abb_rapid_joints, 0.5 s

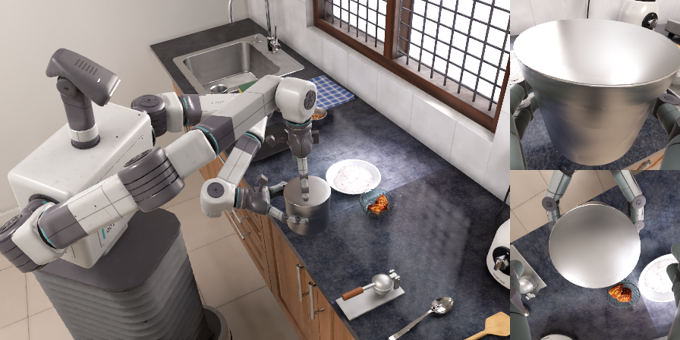R joints 128 -14 -99 61 120 -90 -39, 567 187 224, 0 0 -100, -37 93 0, 126, tips 0 -81 142, 12 81 143, -12 81 143. L joints 88 44 -112 135 -6 -112 -158, 557 182 123, 90 35 -26, 37 -93 0, 108, tips 0 63 147, 12 -62 148, -12 -61 148. Torso joints 188. Camera 867 -697 995, -35 71 -62, 93 35 -12
T_ROB_R: MoveAbsJ [128.5,-14.5,-99.0,60.5,120.3,-89.9,-38.9], vmax, fine, tool0;
T_ROB_R: g_MoveTo 126.1;
T_ROB_R: Set_thumb [0.0,-81.4,142.2];
T_ROB_R: Set_index [11.5,80.6,142.7];
T_ROB_R: Set_middle [-11.5,80.7,142.7];
T_ROB_L: MoveAbsJ [88.3,44.0,-111.6,134.7,-6.4,-112.1,-157.6], vmax, fine, tool0;
T_ROB_L: g_MoveTo 107.6;
T_ROB_L: Set_thumb [0.0,63.2,147.0];
T_ROB_L: Set_index [11.5,-62.0,147.7];
T_ROB_L: Set_middle [-11.5,-61.1,148.0];
Set_torso [188.2];

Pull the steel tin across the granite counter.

T_ROB_R: MoveAbsJ [124.5,-15.3,-103.0,61.5,118.4,-84.8,-38.8], vmax, fine, tool0;
T_ROB_R: Set_thumb [0.0,-81.2,142.3];
T_ROB_R: Set_index [11.5,80.2,142.9];
T_ROB_R: Set_middle [-11.5,80.2,142.9];
T_ROB_L: MoveAbsJ [88.2,43.9,-111.7,134.8,-6.5,-112.2,-157.6], vmax, fine, tool0;
T_ROB_L: g_MoveTo 92.9;
T_ROB_L: Set_thumb [0.0,21.8,145.8];
T_ROB_L: Set_index [11.5,-29.1,148.4];
T_ROB_L: Set_middle [-11.5,-29.3,148.8];
